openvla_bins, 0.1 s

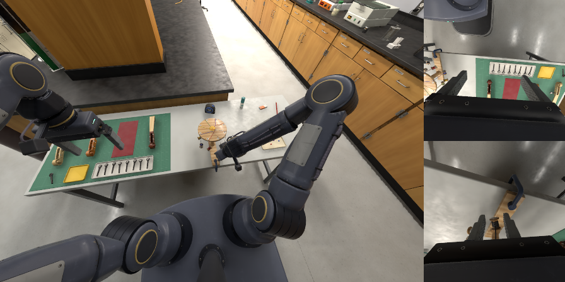R 51 71 771, -22 22 95, -85 44 -30, 36. L -330 21 412, 0 55 83, -99 13 -9, 110. Camera 731, 0 -55 -83

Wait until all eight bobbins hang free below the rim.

129 128 123 128 128 128 83 128 128 128 128 128 128 255
